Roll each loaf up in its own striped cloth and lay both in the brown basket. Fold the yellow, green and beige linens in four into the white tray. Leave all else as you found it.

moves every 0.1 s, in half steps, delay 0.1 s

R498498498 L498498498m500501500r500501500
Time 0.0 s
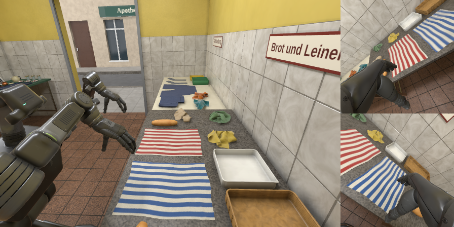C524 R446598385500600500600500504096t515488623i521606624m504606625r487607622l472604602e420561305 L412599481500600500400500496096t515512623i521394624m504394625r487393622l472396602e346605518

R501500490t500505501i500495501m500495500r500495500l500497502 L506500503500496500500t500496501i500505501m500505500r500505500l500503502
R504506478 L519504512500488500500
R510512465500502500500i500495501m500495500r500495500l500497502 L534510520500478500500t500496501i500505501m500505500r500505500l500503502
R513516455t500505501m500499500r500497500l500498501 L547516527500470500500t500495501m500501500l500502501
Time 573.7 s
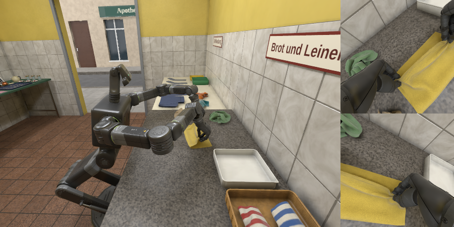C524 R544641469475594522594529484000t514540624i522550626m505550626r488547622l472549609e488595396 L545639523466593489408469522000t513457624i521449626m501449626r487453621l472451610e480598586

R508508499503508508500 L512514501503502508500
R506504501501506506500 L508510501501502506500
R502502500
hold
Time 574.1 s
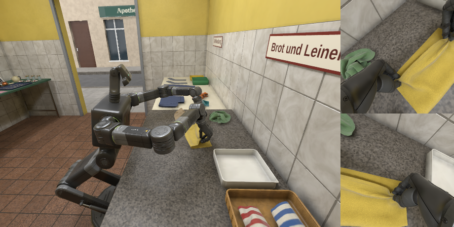C524 R545643469471593525592534480000t514540624i522550626m505550626r488547622l472549609e489596398 L547642524461591490410464523000t513457624i521449626m501449626r487453621l472451610e482599583

hold
hold
hold
R500498500 L502502502
R502500500 L506504505
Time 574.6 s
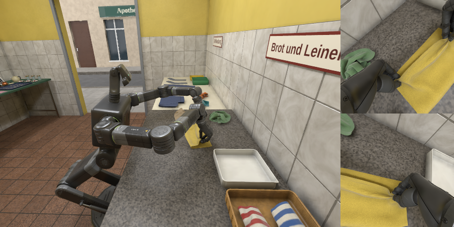C524 R545643469472593525592533480000t514540624i522550626m505550626r488547622l472549609e489596398 L547642524461591490410464523000t513457624i521449626m501449626r487453621l472451610e482599583

R502502502 L508506505
R502502502 L506504505
L502502502
R498500500
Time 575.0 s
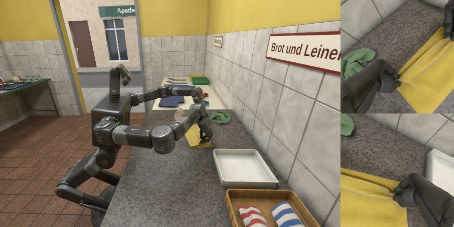C524 R546644469472593525592533480000t514540624i522550626m505550626r488547622l472549609e489597398 L548644525461591490410464523000t513457624i521449626m501449626r487453621l472451610e483600583

hold
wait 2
Rt506535482 Lt506466482
Rt504525488i498488494m499495495r499505501l499505501 Lt505477489i499513494m503506496r500495501l499495500
Rt502503497i499505499m499508498r500511500l499512501 Lt503500497i500497499m502492499r500489501l499488501
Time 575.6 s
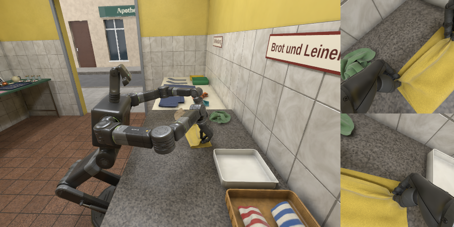C524 R546644469472593525592533480000t514540624i523550626m505551626r487548622l472550610e489597398 L548644525461591490410464523000t514457624i521448626m501449627r487452622l472450610e483600583

Rt501487499i499516500m499514499r499519500l500518500 Lt502516500i500485500m502485499r499482500l499482500
Rt501483501i499516500m500513500r500516500 Lt501520501i499483499m501486499r500487500l500485500
Rt501482502i498516500m500512501r500511500l501507499 Lt501519502i499485499m501488500r501492499l501492499
Rt500493501i499506500m500506500l501505499 Lt500508501i500494500m501495500r501494500l501495499
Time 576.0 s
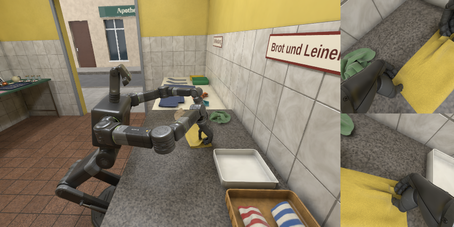C524 R546644469472593525592533480025t515526624i522567625m504566625r487567622l472567610e489597398 L548644525461591490410464523026t515474624i521432625m504433625r487436622l472432610e483600583

Rt500499500 Lt500501500i500499500
hold
Ri500499500 Li500501500
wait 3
L498498500
hold
hold
R504496496 L504498502
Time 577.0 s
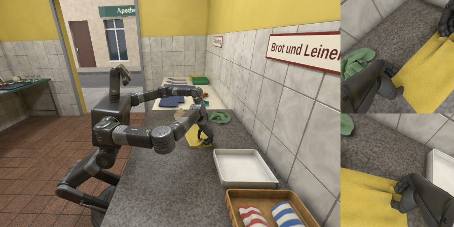C524 R546644469472593525592533480028t515525624i521568625m504569625r487568622l472571609e489597398 L548644525461591490410464523029t515475624i521431625m504431625r488431622l472429609e483600583

R513496493 L512498503
R523498492 L519496506
R527498491 L521496510
R527496491 L523496513
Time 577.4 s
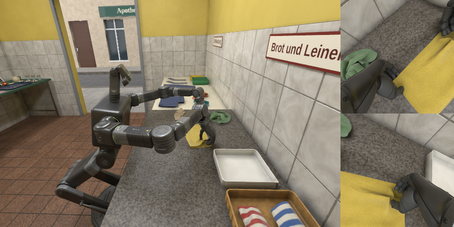C524 R551644468471593525592534480028t515525624i521568625m504569625r487568622l472571609e490597400 L552644526461591490410464523029t515475624i521431625m504431625r488431622l472429609e484600580

R527492491500500500500 L523494513
R529488489 L523488513
R529484489 L521482514502500500500
R523480490500500500500 L517478514
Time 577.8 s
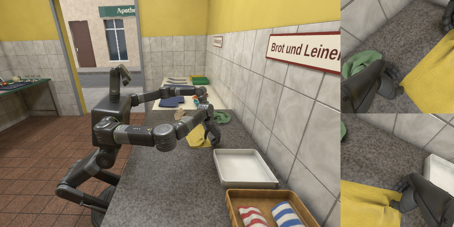C524 R557642466471593525592534480028t515525624i521568625m504569625r487568622l472571609e491597403 L558642529460591491410463523029t515475624i521431625m504431625r488431622l472429609e486599576

R517476492 L513476513
R507474493499502494500 L504476515499500494500
R499474492495506489500 L498474516497498488500
R495472491493506487500 L494472515498498486500
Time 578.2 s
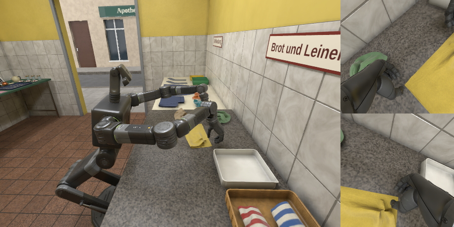C524 R560637464475594524593530478028t515525624i521568625m504569625r487568622l472571609e491594403 L560637532464593490408467523029t515475624i521431625m504431625r488431622l472429609e485598577

R495472493493506487500 L494470513498500486500e485488529
R495470491495506487500 L494470513496500485500
R495470491495506487500 L493470513496500485500
R493466493495506487500 L493466513498500484500
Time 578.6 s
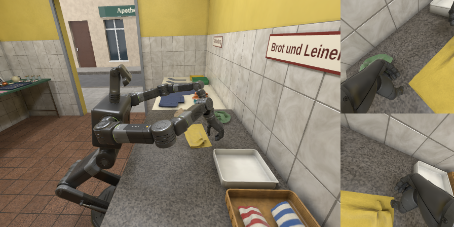C524 R560631462485597521594521473028t515525624i521568625m504569625r487568622l472571609e490591401 L559632535474596487405478523029t515475624i521431625m504431625r488431622l472429609e481596585

R490466495493506489500e492474497 L493466513498500486500
R490468495495506489500 L493468511497500488500
R492470495495504489500 L491470511497500488500
R492476495497504492500 L493476507499500490500
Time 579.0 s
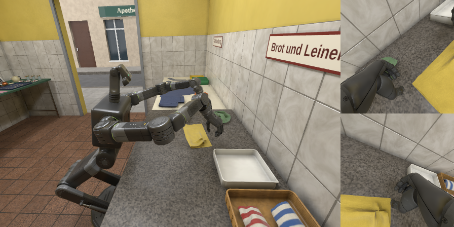C524 R559625461494598517594512469028t515525624i521568625m504569625r487568622l472571609e488586399 L558625538484598486404488523029t515475624i521431625m504431625r488431622l472429609e477594590

R494480497496502496500 L494480503499500494500
R496490498498502498500 L496488502
hold
L498498500
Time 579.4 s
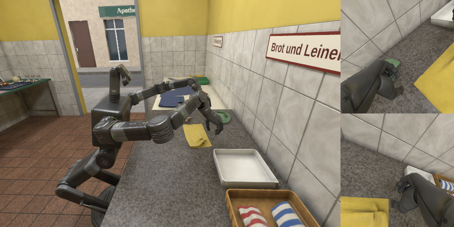C524 R558623461496599516594509467028t515525624i521568625m504569625r487568622l472571609e487585399 L558623539487598485403491523029t515475624i521431625m504431625r488431622l472429609e476594592

L498498500500500498500
hold
hold
R491498507498506500500t500497500i500503500m500503500r500504500l500503500 L497492508500500498500t500503500i500497500m500497500r500496500l500496500
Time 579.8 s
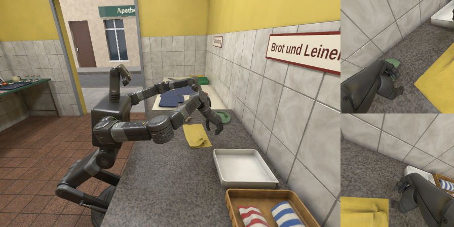C524 R558623461496599516594509467028t515525624i521568625m504569625r487568622l472571609e487585399 L558623539488598485403491523029t515475624i521431625m504431625r488431622l472429609e476594592

R484500516494514499500t500491500i500509500m500508500r500509500l500508500 L496486516500500496500t500509500i500491500m500491500r500491500l500491500
R477502528492522499500m500508500l500508500 L495478528501500494500i500492500
R474506531490528499500l500506500 L494474536501502492500m500495500
R474508533490532501500 L494474538503502492500
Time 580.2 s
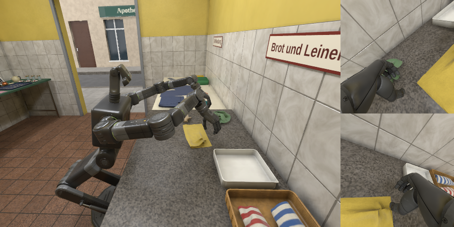C524 R555624466499599511588506453044t515517624i521577625m504577625r487577622l472579609e489583405 L558619544492599486403495524045t515483624i521423625m504423625r488423622l472421609e473594595

R474508533490532501500 L496476538503502490500
R474508533490530501500 L496478540501502490500
R476510532488530501500 L495480542501502490500
R478512532490530501500 L494482540501502492500e480496520
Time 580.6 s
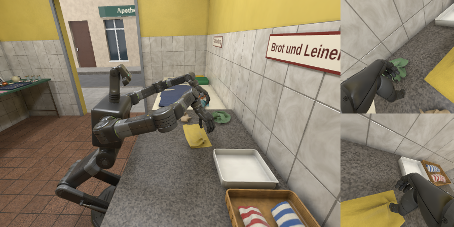C524 R550626473500600504575502434046t515516624i521577625m504577625r487577622l472580609e492581418 L557615553498599487403502525046t515484624i521423625m504423625r488422622l472421609e469594600

R478512532492532501500e505492565 L494486540503500490500
R479514530496532500500e501484564 L495488542503500490500
R481512530498532500500e499490562 L495492542503502490500
R483514528500532500500e500500556 L495494542503502492500
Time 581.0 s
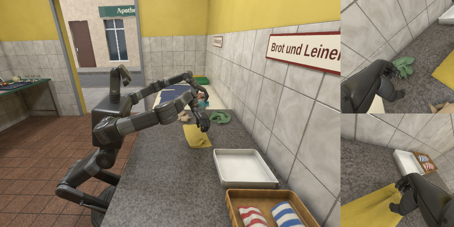C524 R546629480500600500557500418046t515516624i521577625m504577625r487577622l472580609e492579431 L557613562505599489404508526046t515484624i521423625m504423625r488422622l472421609e464594604

R481518528500532500500e502512555 L495498544503502492500
R483520528500532500500 L497500544503502492500
R485518529500532500500 L495496542503502492500
R483522528500532500500 L493502542505502492500
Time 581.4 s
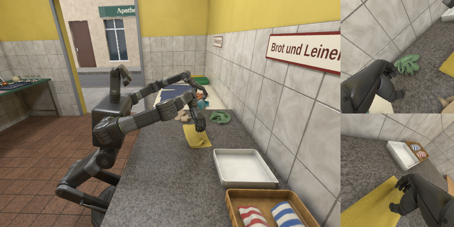C524 R542634486500600499536499407046t515516624i521577625m504577625r487577622l472580609e493582442 L556613572510599491405512528046t515484624i521423625m504423625r488422622l472421609e460596608

R483522526500532500500 L495504542505502492500
R485520525502530500500 L496504538505502494500
R490518521502526500500e493516547 L497504532503502494500
R492514515500520500500e489508541 L497504524
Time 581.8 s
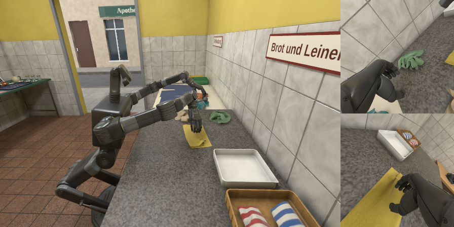C524 R540639492500600500514500401046t515516624i521577625m504577625r487577622l472580609e492586452 L556615581515599494406516530046t515484624i521423625m504423625r488422622l472421609e456598611

R493510511500514500500e492506535 L496502518502500496500
R495506506500508500500 L497502508
hold
hold
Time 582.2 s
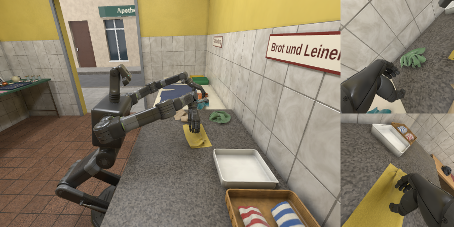C524 R539640494500600500507500400046t515516624i521577625m504577625r487577622l472580609e491587456 L556616584516598495406517530046t515484624i521423625m504423625r488422622l472421609e455598612

hold
hold
R496498498
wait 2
L496496496
hold
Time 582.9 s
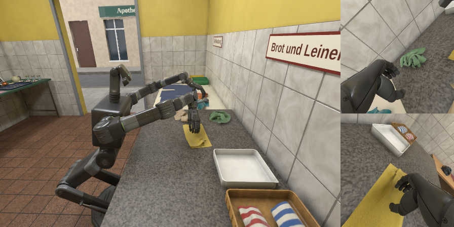C524 R539640494500600500508500400046t515516624i521577625m504577625r487577622l472580609e491587456 L556616584516599495406517530046t515484624i521423625m504423625r488422622l472421609e455598612

hold
hold
R498508498
R498520496
R496526496e506526497
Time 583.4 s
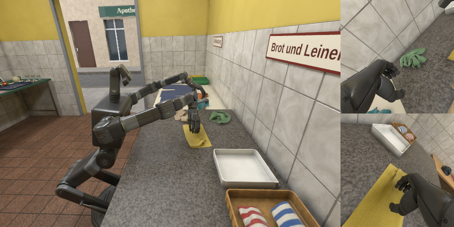C524 R539642494500600500508500400046t515516624i521577625m504577625r487577622l472580609e491588456 L556615583516598495406517530046t515484624i521423625m504423625r488422622l472421609e455598612

R496524496e506528497 L498498498
R498514496
hold
hold
